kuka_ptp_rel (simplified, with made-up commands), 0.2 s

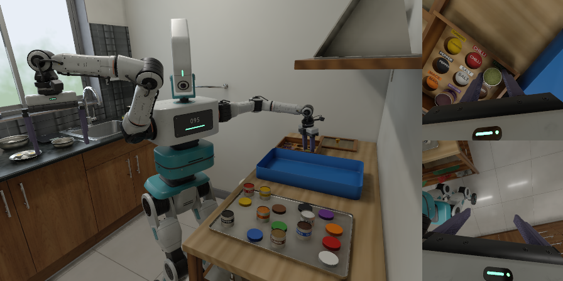R joints 136 -4 65 107 38 97 64, 138 -507 359, 0 0 -100, 0 -100 0, 128. L joints 98 103 -102 76 -95 80 -139, 272 731 45, 5 12 -99, 92 -39 0, 56. Torso joints 332. Base. Camera 1034 -586 614, -76 57 -32, 61 79 -3

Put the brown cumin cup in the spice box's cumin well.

L: PTP_REL {A1 0.36, A2 0.36, A3 6.00, A4 0.78, A5 -1.60, A6 6.14, A7 -0.23}
